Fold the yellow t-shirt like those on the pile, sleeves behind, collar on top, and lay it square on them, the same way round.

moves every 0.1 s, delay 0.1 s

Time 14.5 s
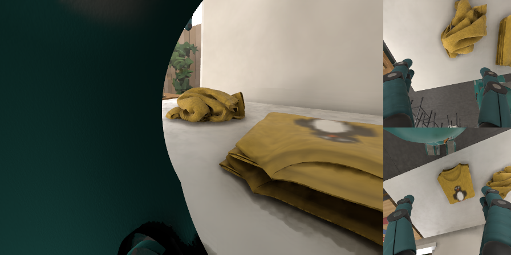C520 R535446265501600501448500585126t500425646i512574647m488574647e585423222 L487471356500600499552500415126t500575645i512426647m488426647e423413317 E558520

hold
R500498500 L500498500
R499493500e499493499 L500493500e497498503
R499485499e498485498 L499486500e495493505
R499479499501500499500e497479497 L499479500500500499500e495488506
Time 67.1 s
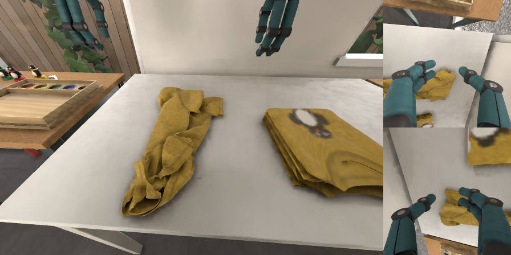C542 R540515345502597526494526404045t500469645i512530646m488530647e589441278 L440515350501597526506474596044t500531645i512470647m488470647e392474280 E503542

B537511501
B544514501
B541513501
B531509502
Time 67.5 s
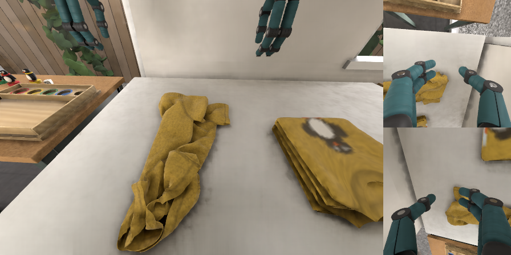C542 R540515345502597526495526404045t500469645i512530646m488530647e589441278 L440515350501597526506474597044t500531645i512470647m488470647e392474281 E503542

B514504501
hold
hold
hold
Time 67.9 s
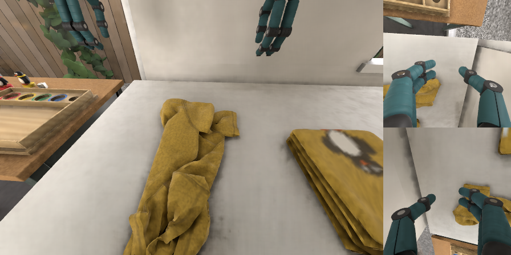C542 R540515345502597526494526404045t500469646i512530646m488530647e590441277 L440515350502597526506474596044t500531645i512470647m488470647e392474279 E503542

hold
R500502502
hold
hold
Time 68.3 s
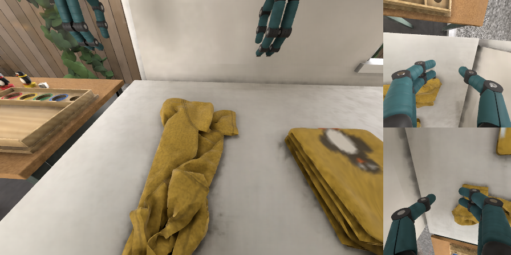C542 R540515345502597526495526404045t500469646i512530646m488530647e590441277 L440515350501597526506474596044t500531645i512470647m488470647e392474279 E503542

hold
hold
R503500499500497500500 L509502500500503500500t500501500i500498500m500498500
R506500498500494500500 L520503499500506501500
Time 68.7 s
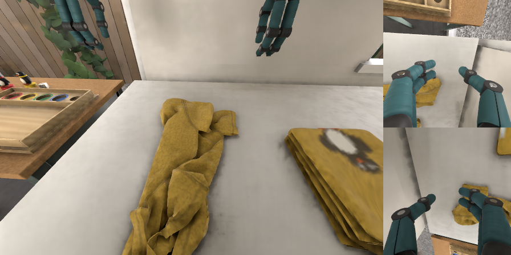C542 R541515345502597526495526404045t500469645i512530646m488530647e590441277 L441515350502597526506474596044t500531645i512470647m488470647e393474280 E503542

R509500497500490500500 L532505498499510502500
R512501496499487501500 L540508498499513502500t500501500
R513502495499485501500 L543509498499515502500
R513501495500484501500 L543510497499515502500
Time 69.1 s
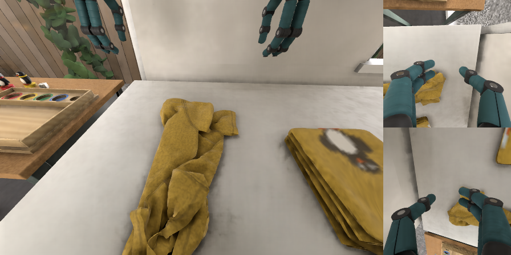C542 R545515343497597525510525404045t500469646i512530646m488530647e596442274 L455518349503597524522475594047t500532645i512468647m488468647e402476285 E503542

R513501495500484500500 L542510496499516502500
R513502495499484500500 L541512495499516502500
R513502495499483501500 L538513494499516502500
R513502496500483501500 L535513493499516502500
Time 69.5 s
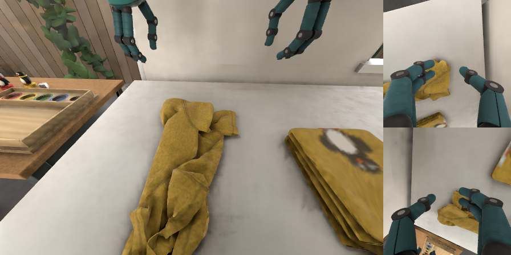C542 R550515341491597523534525409045t500469645i512530646m488530647e602444270 L473522347506597522545478587047t500533645i512468647m488468647e413478289 E503542

R512503495501483501500 L533513492499514502500
R511503495503484501500 L531513492500511502500
R512503495503484502500 L529514492500510501500
R512504495503484502500 L528515492500510501500
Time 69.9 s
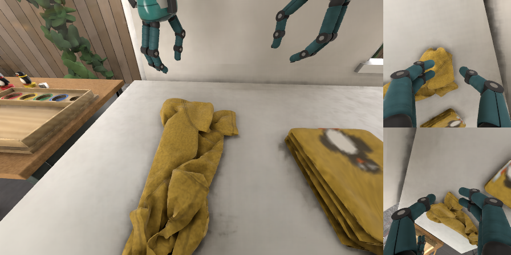C542 R555517339483596523555528421045t500469645i512530646m488530647e608446266 L487528343507598520562480576047t500533645i512468647m488468647e422480291 E503542

R511505495503484501500 L527516492500510501500
R511505495504484501500 L526516492500510501500
R510505496504483502500 L524517492500510501500
R511506496503483502500 L523517492500510501500
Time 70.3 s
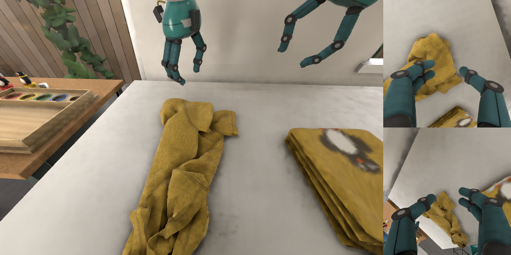C542 R560519337476594523571533438045t500469645i512530646m488530647e614449261 L499535340508598518573482566047t500533645i512468647m488468647e430482291 E503542

R510507495503484502500 L521518493500510501500
R509507496503485501500 L519518494500510501500
R507506496502487501500e504503496 L515515495500508501500
R505504497502491501500 L510511496500506500500
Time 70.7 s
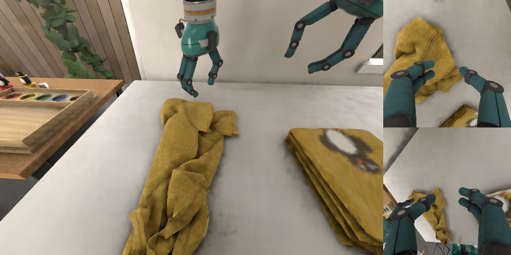C542 R563521335469593520583537458045t500469645i512530646m488530647e617452259 L508543337509598517582483554047t500533645i512468647m488468647e437485291 E503542

R503502499501495500500 L505506499
R501501500500498500500 L501502500500501500500
L500500500
R500500500
